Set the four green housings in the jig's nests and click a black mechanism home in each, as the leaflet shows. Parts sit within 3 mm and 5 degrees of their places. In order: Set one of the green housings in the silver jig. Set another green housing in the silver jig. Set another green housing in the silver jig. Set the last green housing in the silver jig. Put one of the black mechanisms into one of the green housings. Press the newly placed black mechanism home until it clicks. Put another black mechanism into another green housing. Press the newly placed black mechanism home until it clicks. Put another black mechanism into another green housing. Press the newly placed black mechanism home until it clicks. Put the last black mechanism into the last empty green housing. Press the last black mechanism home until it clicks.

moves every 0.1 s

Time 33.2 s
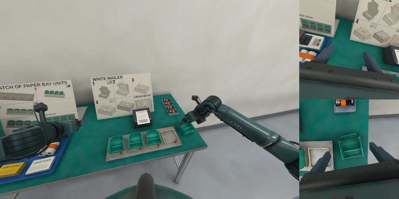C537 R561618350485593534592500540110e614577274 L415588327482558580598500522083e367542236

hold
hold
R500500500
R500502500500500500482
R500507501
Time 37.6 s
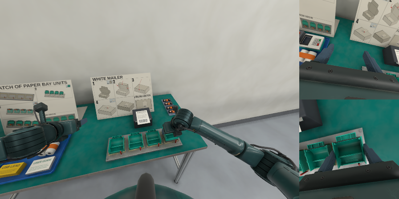C537 R532624336492593537598500521075e599588279 L415588327482558580598500522083e367542236

R500513500
R500509500
R500506500500500500510
R500503500500500500508
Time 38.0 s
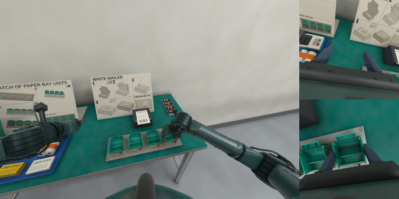C537 R532628336492593537598500521075e599589278 L415588327482558580598500522083e367543236

hold
hold
R500500500
hold
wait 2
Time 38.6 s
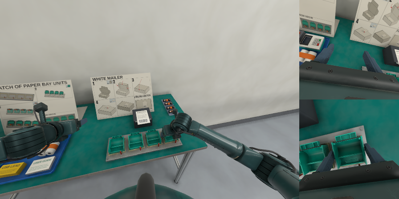C537 R532629336492593537598500521083e599590278 L415588327482558580598500522083e367542236

R500491500
R500482500
R500470500
R500463499
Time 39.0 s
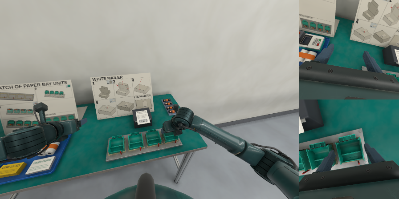C537 R532619336492592537598500521083e599587280 L415588327482558580598500522083e367542236

R500467499
R500479500
R500489500
hold
